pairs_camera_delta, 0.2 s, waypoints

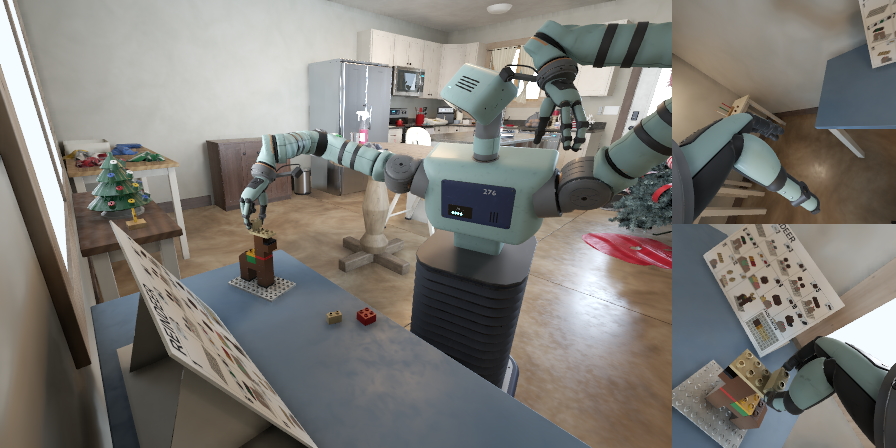R -206 -2 805, -3 94 33, -52 27 -81, 16, tips 13 19 104, 12 58 106, 6 38 53. L 408 -155 597, 0 94 34, 2 -34 94, 81, tips 13 10 103, 18 -89 104, 3 -90 105. Base. Camera 1194, 0 -94 -34

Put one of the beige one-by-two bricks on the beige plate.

R: position x=+0 y=+2 z=+0 rotation rx=+0.0 ry=+0.0 rz=-0.1 grip=-15 thumb thumb_x=+1 thumb_y=+11 thumb_z=-3 index index_x=+1 index_y=-11 index_z=-2 middle middle_x=+0 middle_y=+0 middle_z=+0 | L: position x=+0 y=+0 z=+0 rotation rx=+0.1 ry=+0.0 rz=+0.1 | base forward=+0 left=+0 turn_left=+0.0
